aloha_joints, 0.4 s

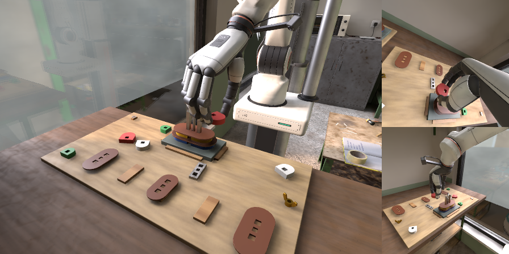R joints -2 -6 122 -36 38 33, 580 -17 149, 0 1 -100, 92 -39 0, 39, tips 22 39 176, 30 98 178, 5 99 178, -18 94 173, -39 97 155. Torso joints 459. Base. Camera 1054 184 380, -77 -44 -47, -51 86 1
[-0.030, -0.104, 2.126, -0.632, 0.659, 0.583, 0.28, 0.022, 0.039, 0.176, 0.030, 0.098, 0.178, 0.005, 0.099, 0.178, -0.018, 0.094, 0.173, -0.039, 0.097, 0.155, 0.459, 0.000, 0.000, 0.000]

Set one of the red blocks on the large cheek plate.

[0.163, -0.182, 2.134, -0.132, 0.641, -0.202, 0.18, 0.023, 0.053, 0.173, 0.029, 0.089, 0.176, 0.006, 0.094, 0.177, -0.018, 0.094, 0.173, -0.039, 0.098, 0.155, 0.459, 0.000, 0.000, 0.000]
